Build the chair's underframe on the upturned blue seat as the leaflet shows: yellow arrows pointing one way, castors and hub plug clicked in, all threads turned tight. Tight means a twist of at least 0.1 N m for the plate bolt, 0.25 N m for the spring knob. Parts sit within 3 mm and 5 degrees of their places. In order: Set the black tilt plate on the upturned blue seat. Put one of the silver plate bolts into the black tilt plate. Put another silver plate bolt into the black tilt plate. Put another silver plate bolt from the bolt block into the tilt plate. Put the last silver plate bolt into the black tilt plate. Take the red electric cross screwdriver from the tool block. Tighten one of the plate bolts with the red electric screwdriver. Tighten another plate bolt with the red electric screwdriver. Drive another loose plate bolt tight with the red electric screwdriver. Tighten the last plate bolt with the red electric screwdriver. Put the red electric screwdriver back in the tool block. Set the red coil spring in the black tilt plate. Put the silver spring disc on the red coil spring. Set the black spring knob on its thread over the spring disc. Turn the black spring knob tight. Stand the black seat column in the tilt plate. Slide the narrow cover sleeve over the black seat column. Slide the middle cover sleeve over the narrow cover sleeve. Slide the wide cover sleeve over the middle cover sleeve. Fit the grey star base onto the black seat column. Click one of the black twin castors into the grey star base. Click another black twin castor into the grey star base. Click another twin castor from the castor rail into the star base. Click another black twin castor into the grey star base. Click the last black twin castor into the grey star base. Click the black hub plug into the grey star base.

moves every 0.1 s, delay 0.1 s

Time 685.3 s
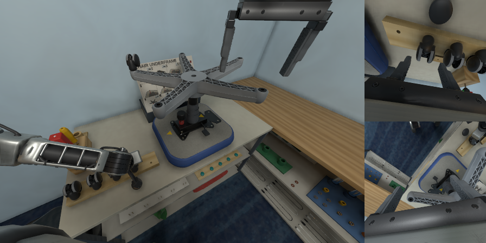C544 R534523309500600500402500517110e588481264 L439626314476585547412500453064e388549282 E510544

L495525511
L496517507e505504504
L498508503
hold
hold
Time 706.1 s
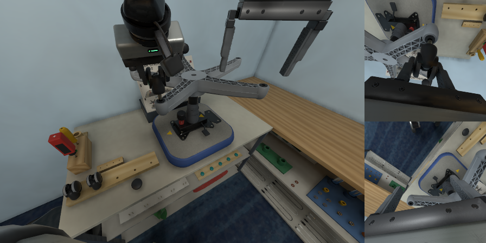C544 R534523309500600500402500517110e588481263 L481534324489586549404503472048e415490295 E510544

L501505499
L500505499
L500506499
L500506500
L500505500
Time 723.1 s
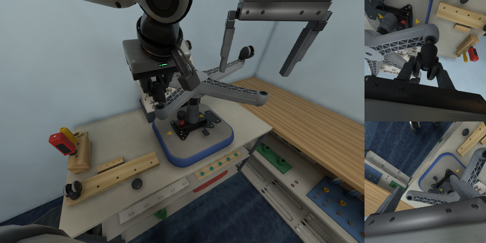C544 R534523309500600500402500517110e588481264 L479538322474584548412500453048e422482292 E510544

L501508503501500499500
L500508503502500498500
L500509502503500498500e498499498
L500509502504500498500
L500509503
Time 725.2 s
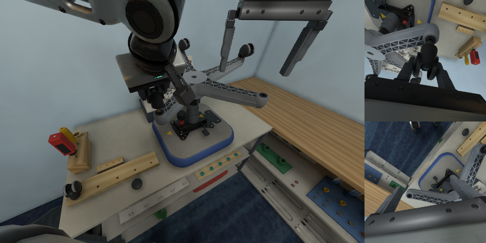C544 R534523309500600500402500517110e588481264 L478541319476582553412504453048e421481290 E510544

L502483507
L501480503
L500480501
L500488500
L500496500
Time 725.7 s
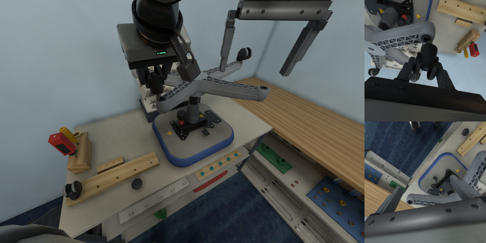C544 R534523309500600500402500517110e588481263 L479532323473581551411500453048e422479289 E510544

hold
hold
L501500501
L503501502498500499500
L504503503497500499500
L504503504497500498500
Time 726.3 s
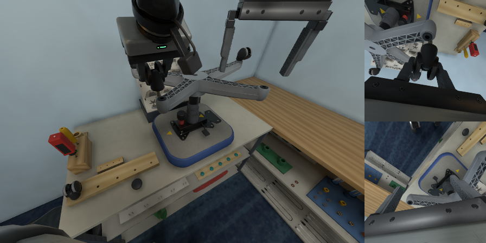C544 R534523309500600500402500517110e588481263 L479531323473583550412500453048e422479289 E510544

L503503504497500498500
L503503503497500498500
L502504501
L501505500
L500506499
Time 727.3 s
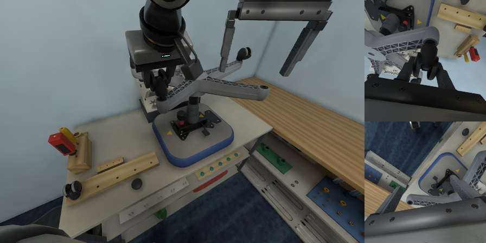C544 R534523309500600500402500517110e588481263 L481536324475585546412500453048e423482292 E510544

L500506500e501499500
L499505499
L499504497501500500500
L499504497
L498504496501500499500
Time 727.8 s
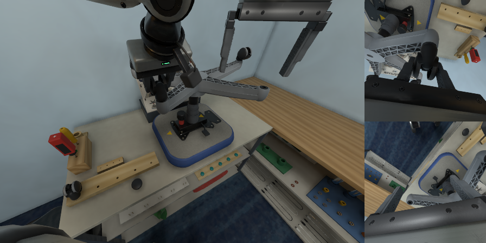C544 R534523309500600500402500517110e588481263 L481539324475585547412500453048e423482292 E510544

L498504496501500499500
L498503496502500499500
L499503496
L498504496501500499500
L498504496501500499500
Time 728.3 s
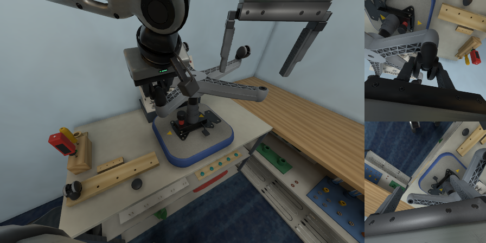C544 R534523309500600500402500517110e588481263 L480541322477584549412503453048e422482292 E510544

L498504496502500499500
L498504497
L498504497501500500500
L498504497501500499500
L498505496502500499500
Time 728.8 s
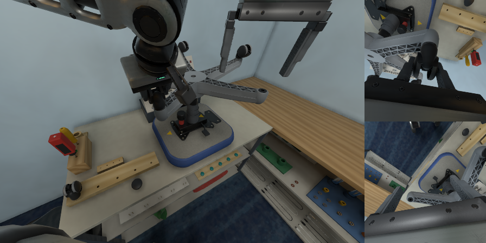C544 R534523309500600500402500517110e588481263 L479543320478583552412506454048e420483291 E510544

L498505496
L498504496501500499500
L499504497
L499506499500500500500
L500507499
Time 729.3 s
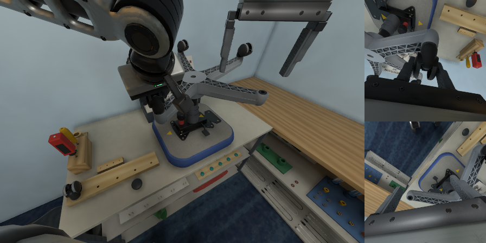C544 R534523309500600500402500517110e588481263 L478545319479582554412508454048e419483291 E510544

L500508500
L500509501
L500511501
L500513502
L500515502
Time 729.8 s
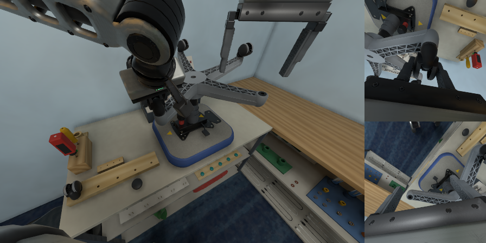C543 R534523309500600500402500517110e588481264 L478546319479581555412509454048e420483292 E510544

L500500502499500500500
hold
L499500502
hold
hold
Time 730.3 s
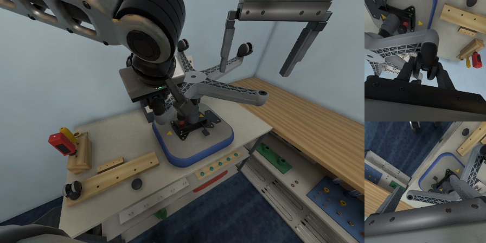C544 R534523309500600500402500517110e588481264 L478546319479581555412508454048e420483292 E510544

hold
L503495504496500504500
L505490509494501507500
L496491514495505506500
L482497518497511504500
L471500523498516503500
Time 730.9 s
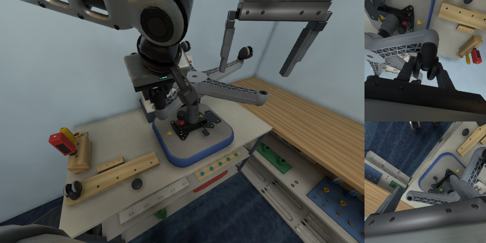C544 R534523309500600500402500517110e588481264 L479542322477582552410502456048e420483292 E510544

L467501526498518502500
L469502530499518502500e456523486
L471502531499517501500e462523485
L473502533498517502500e469523487
L475502535499518502500e476522489
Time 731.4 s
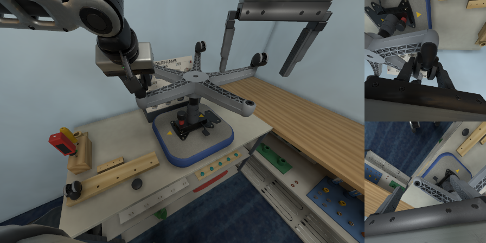C544 R534523309500600500402500517110e588481264 L465542334492582557401501485048e398495285 E510544

L478502537499518502500e482519492
L480502538499518502500e489515496
L483502540499518502500e495510500
L485502541500518502500
L488502541500518502500
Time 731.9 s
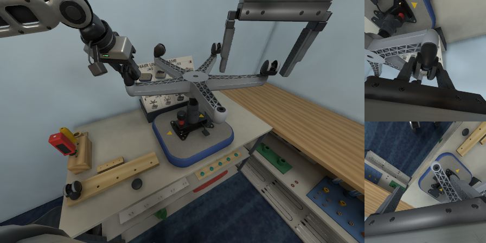C544 R534523309500600500402500517110e588481264 L452542355513582555403501523048e388504281 E510544

L491502542500518502500
L495501543500518502500
L498501543500517502500
L501501543500517502500
L503501542501517502500
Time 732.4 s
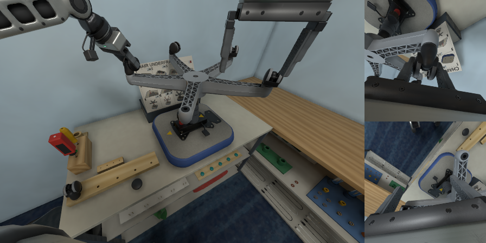C544 R534523309500600500402500517110e588481264 L448542377531583547416501554048e395508290 E510544

L504502534501514502500
L504502524501510501500
L502502513
L502501505501501502500
hold
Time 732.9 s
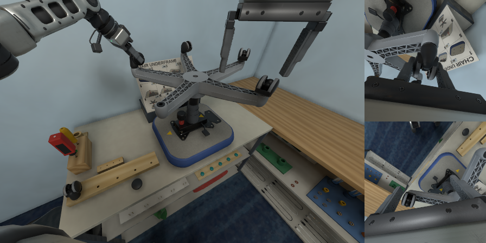C544 R534523309500600500402500517110e588481264 L449542391541583539431501572048e410511302 E510544

hold
L500500500500500500500
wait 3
L500501501501500501519
L499500501501499502500
L494489496
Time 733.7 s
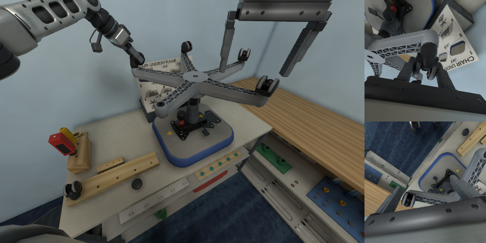C544 R534523309500600500402500517110e588481264 L449542391541583539431500572056e410511302 E510544

L488476489
L481468480
L477468474
L476477471
L478488471500501500497e472498477
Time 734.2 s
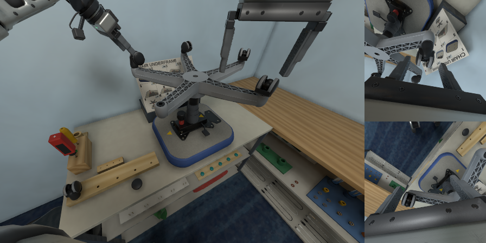C544 R534523309500600500402500517110e588481264 L442530384539583540430499571067e403507296 E510544

L487495482
L496499493
hold
hold
hold
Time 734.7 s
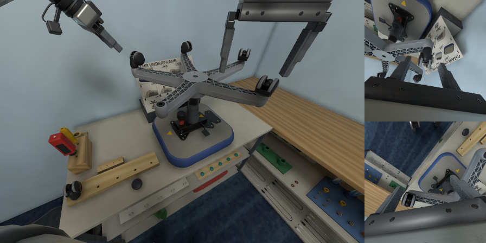C544 R534523309500600500402500517110e588481264 L436527376540583540431499572064e395506289 E510544

hold
L500500501
hold
hold
hold
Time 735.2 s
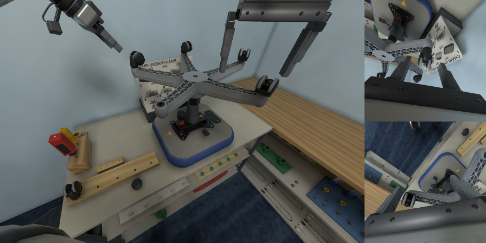C544 R534523309500600500402500517110e588481264 L436527376540583540431499572064e395506289 E510544

Le500505502
Le500511504
Le500513504
L500500500e501514505
Le502515506
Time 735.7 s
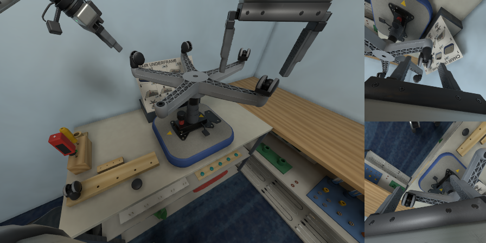C544 R534523309500600500402500517110e588481263 L436527376540583540431499572064e395510291 E510544

Le503515506
Le503513505
Le504513506
Le506514508
Le507515508
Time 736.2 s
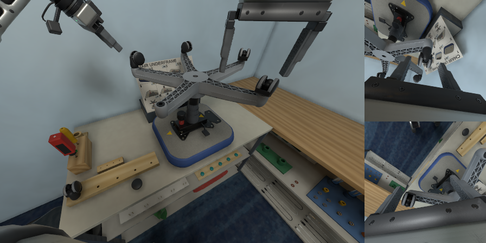C544 R534523309500600500402500517110e588481264 L436527376540583540431499572064e397517294 E510544

Le507514507
Le506512505
hold
hold
hold
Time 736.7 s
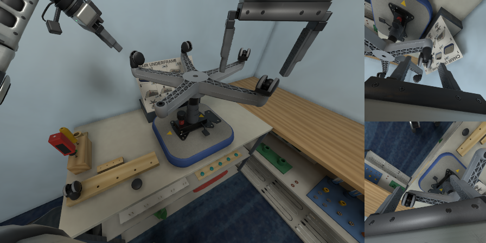C544 R534523309500600500402500517110e588481263 L436526376540583540431499572064e400523297 E510544

L497499491499489500500
L493502482499479499500
L488519474499477499500
L486538470499480500500
L484548469499483500500
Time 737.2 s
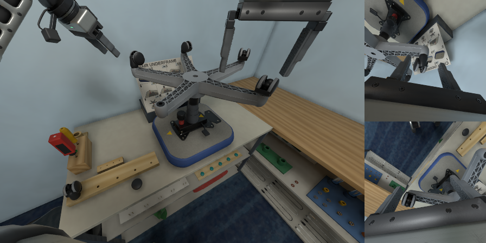C544 R534523309500600500402500517110e588481264 L433529369530583547416500554064e392527291 E510544

L484549468500485500500
L483547466499485500500
L482546465499485500500
L481545465499486500500
L481545464499487500500
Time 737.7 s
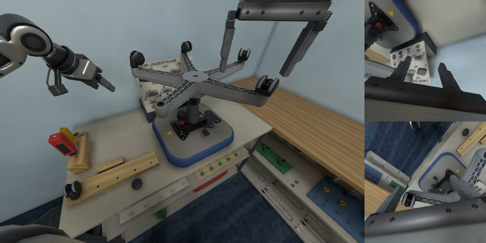C544 R534523309500600500402500517110e588481264 L423557350512583554403500523064e376532268 E510544

L480543464499487500500
L479543463499486500500
L479542462499487500500
L478542462500487500500
L477541462500487500500
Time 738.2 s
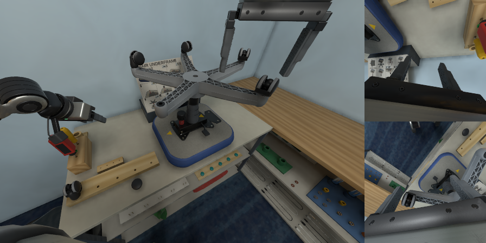C544 R534523309500600500402500517110e588481264 L413578332500584554400500501064e370522245 E510544

L477540461499487499500
L477539460499487499500
L477539460499488500500e501494485
L476538460500488500500
L476537459500488500500
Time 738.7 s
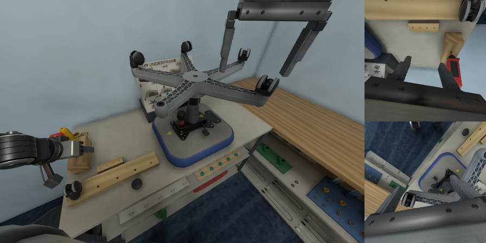C544 R534523309500600500402500517110e588481264 L400602309487584552403500476064e371514235 E510544

L475537458499488500500
L476535460499488500500
L479529465500490500500
L484523472500492500500
L489515482499494500500
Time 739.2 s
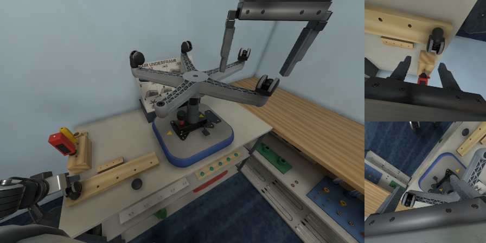C544 R534523309500600500402500517110e588481263 L388620288477584548410500457064e371515231 E510544

L494508490
L497503496500499500500
hold
hold
L497514505
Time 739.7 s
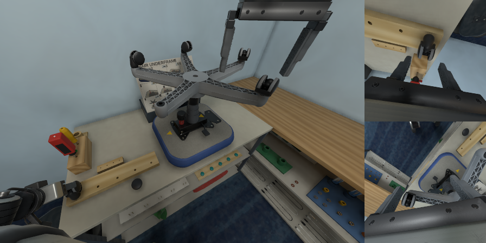C544 R534523309500600500402500517110e588481264 L385623284475585547412501453064e370517230 E510544

L494528509499500501500
L493532512
L494528512
L495521509
L497514506
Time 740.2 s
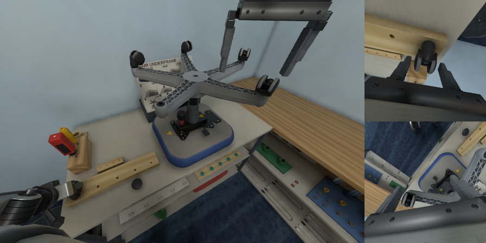C544 R534523309500600500402500517110e588481263 L383635289475585547412499453064e369526241 E510544

L499507503
hold
hold
L500499499500500500460
L500500500500500500460
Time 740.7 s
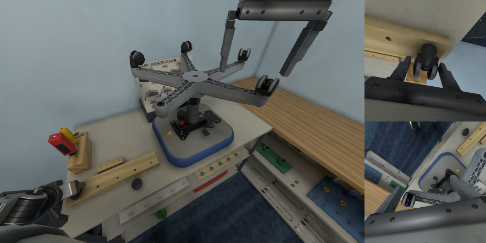C544 R534523309500600500402500517110e588481263 L382639291475585547412499453064e369528245 E510544

L500500500500500500460
L500500500500500500490
L500500500500500500490
L500500500500500500490
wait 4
L500488500500500499500
L501475502
L507467514500503500500
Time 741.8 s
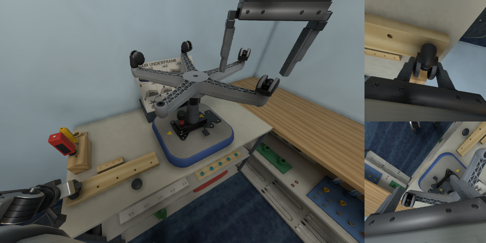C544 R534523309500600500402500517110e588481263 L382636290475585546412500453048e369527243 E510544

L515464527501506500500
L522463536500509500500
L526463540500512500500
L530462540500514500500
L531461539500515500500
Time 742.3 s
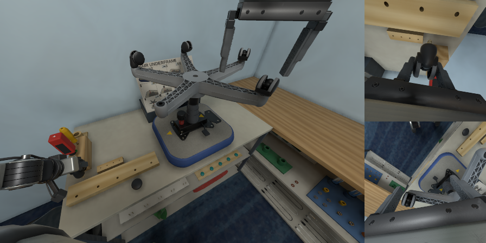C544 R534523309500600500402500517110e588481263 L391618305481585549407500464048e370520238 E510544

L532459537500516500500
L534458534501517500500
L536458531501517500500
L536458529500518500500
L537457527500519500500
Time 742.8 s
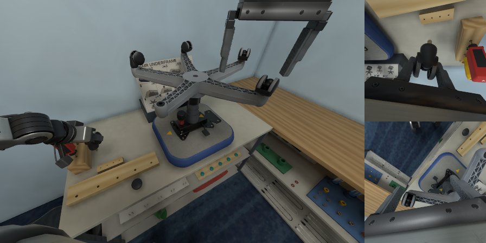C544 R534523309500600500402500517110e588481264 L408596324496585553400500493048e370521242 E510544

L539456524500519500500
L540455520500519500500
L541455517500520500500
L542455513500521499500
L543455510500521499500
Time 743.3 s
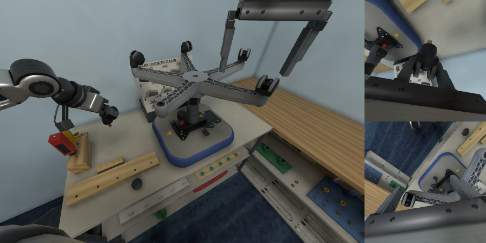C544 R534523309500600500402500517110e588481263 L432570336517585550405500532048e371529256 E510544

L543454506500521500500e516505541
L544455502500521500500
L545456498501522500500
L546457493500522500500
L546458488500523500500
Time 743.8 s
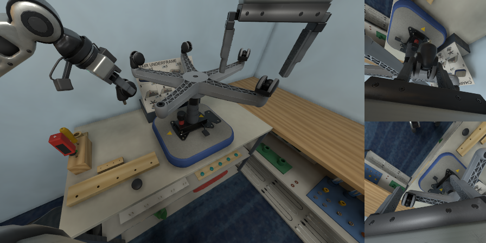C544 R534523309500600500402500518110e588481264 L455546337535585539426500567048e381532277 E510544

L547460484500523500500
L546464478500523499500e531485530
L545468473500523499500e531483526
L541477471500522500500e527488521
L536487471500519500500
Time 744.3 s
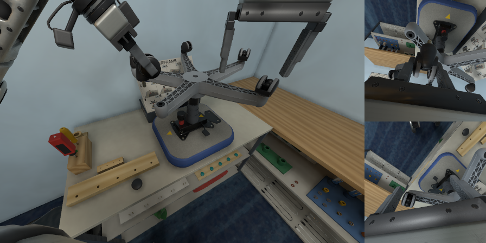C544 R534523309500600500402500517110e588481264 L480527326548585520461500592048e397525296 E510544

L526500477500515499500
L515509484500512499500
L506511492500508500500
L502508497
L501504499500501500500
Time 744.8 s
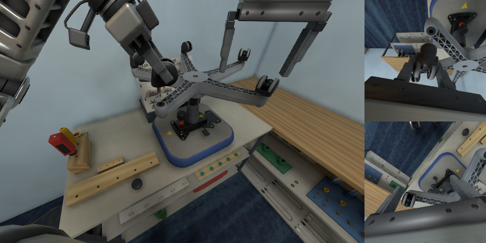C544 R534523309500600500402500517110e588481263 L490528317552585509482500598048e405525301 E510544

L500501500
hold
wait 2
L499502500
L499504500
L499506500500500499500
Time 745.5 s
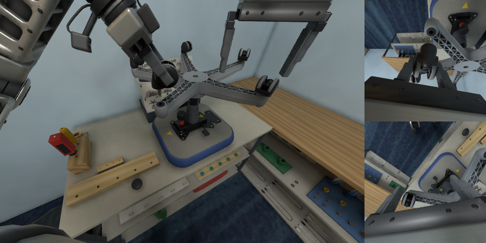C544 R534523309500600500402500517110e588481263 L490529317552585509483500599048e405526301 E510544

L500506500
L500505500
L499505500
L499505500500500499500
L499506500
